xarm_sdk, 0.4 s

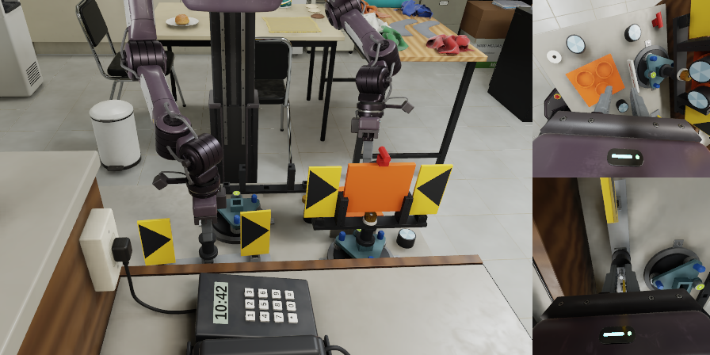R 487 -65 108, 0 1 -100, -100 -7 0, 13. L 309 339 169, 34 0 -94, 88 -35 32, 32. Base. Camera 1193 -2 764, -81 7 -58, 7 100 3
right.set_servo_cartesian([486.8, -65.4, 107.7, -179.9, 0.3, -85.8])
right.set_gripper_position(103)
left.set_servo_cartesian([308.6, 338.8, 168.9, 161.3, -7.0, 70.5])
left.set_gripper_position(249)
base.move(0.0, 0.0, 0.0)

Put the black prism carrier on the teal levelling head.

right.set_servo_cartesian([431.7, -44.1, 152.1, -179.0, -0.1, -87.2])
right.set_gripper_position(3)
left.set_servo_cartesian([308.0, 338.8, 169.0, 161.2, -7.0, 70.5])
base.move(0.2, -0.1, 0.0)
